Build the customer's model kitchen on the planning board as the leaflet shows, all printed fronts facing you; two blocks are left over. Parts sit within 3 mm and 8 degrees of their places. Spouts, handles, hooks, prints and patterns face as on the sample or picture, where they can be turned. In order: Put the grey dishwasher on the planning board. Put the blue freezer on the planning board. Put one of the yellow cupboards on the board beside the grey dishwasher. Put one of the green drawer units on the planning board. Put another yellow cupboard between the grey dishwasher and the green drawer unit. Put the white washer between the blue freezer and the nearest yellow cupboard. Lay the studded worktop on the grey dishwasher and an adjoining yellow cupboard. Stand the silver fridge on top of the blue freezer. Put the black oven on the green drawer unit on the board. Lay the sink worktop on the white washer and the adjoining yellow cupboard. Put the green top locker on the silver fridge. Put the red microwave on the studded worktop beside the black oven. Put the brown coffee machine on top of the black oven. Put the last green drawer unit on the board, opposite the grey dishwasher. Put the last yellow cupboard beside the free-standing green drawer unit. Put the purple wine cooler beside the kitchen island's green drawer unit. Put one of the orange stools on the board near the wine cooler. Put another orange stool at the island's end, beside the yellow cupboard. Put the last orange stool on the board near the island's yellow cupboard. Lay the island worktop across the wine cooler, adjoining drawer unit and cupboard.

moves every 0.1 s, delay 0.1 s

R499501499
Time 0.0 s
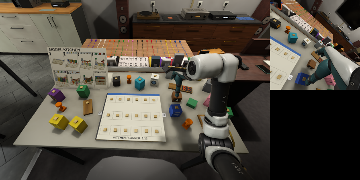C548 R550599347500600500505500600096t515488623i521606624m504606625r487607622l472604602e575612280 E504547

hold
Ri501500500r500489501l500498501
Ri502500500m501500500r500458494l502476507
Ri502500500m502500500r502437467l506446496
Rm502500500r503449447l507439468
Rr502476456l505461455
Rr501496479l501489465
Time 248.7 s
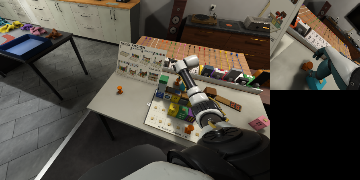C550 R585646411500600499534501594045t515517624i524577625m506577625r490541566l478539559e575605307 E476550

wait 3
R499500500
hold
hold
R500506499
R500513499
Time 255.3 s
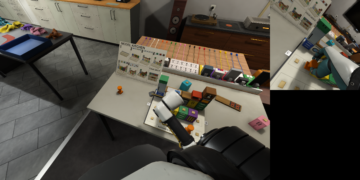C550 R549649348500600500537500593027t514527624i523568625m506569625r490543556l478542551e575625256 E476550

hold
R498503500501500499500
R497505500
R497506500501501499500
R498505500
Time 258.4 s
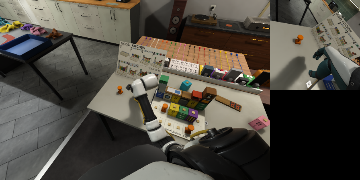C550 R504645371501600500466500594046t515516625i523577625m507578625r490540566l478539559e533630277 E476550

R451502525501477501500
R451502524501477500500
R453502524500478500500
R457502522500480500500
R465502518500483501500
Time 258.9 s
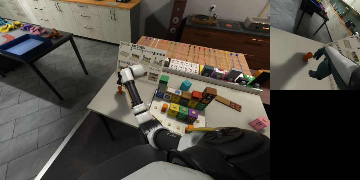C550 R480646383501600500432501574046t515516625i523577625m507578625r490540566l478539559e519621292 E476550

R475501512500488501500
R485500507501493501500
R493500502
hold
R500501499500500500500
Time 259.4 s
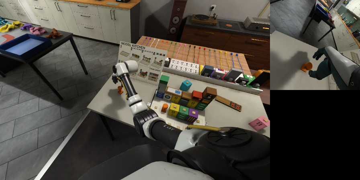C550 R471646388500600500422500562046t515516625i523577625m507578625r490540566l478539559e513614300 E476550

R500501499
hold
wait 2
R500500497
hold
hold
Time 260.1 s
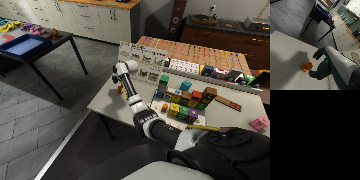C550 R471646388500600500422500562046t515516625i523577625m507578625r490540566l478539559e514614300 E476550

hold
R500507499
R500514500
R501522499
R500525499t500504500i500497501m500496501
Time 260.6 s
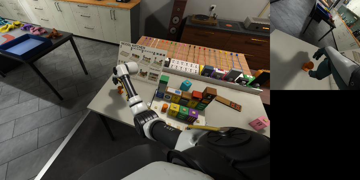C550 R471650388500600500422500562046t515516625i523577625m507578625r490540566l478539559e514614300 E476550

R500519499t500505499i500498500m500499500
R499510499t500504500i500497500m500497500
Rt500505499i500497499m500497499r500500499
Rt500499500i501500500m499500500r500501500
Rt500505500i500497500m500498500r500500499
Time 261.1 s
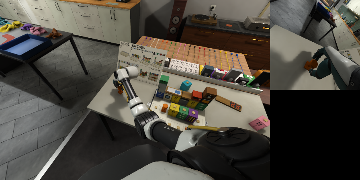C550 R471657388500600500422500562037t515522624i523573625m507574625r490540566l478539559e515615299 E476550

Rt500503500i500497500m500496500r500500501
Ri500496500m500496500
Rt500503500i500496500m500496500
Rt500499500i500496500m500496500
Ri500501500m500496500
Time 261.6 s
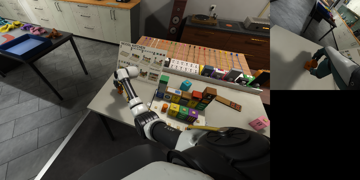C550 R471657388500600500422500562030t515524624i524569625m506569625r490540566l478539559e515615299 E476550

Rt500504500i500499500m500499500r500500499
Rt501512498i499496499m500498499r500500497l501500499
Rt501513497i499495499l501500497
Rt500509498r500500497
Rt500509498m500495498r500500497
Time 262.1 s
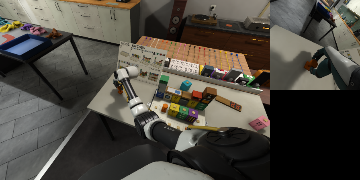C550 R471657388500600500422500562028t515526624i524569625m506569625r490540563l479540557e515615299 E476550

Ri499494499r500500497l500500498
Rr500500497l500500498
Rt501510498r500500497l500501498
R500499499r500501497l500501498
R501494498t501511497l500501498
R503487496r500501498l500501498
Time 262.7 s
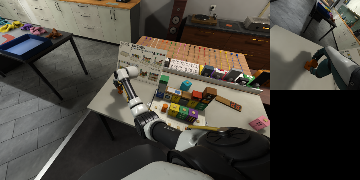C550 R471656388500600500422500562028t515526624i523569625m506569625r490540559l479540554e515615299 E476550

R509479488500498500500l500501498
R517476480500495500500t501512497i500494498m499494498r500501499
R527481470500492500500i499493498
R535491462500491499500t501514497r499501499
R539498457499490499500r499501499
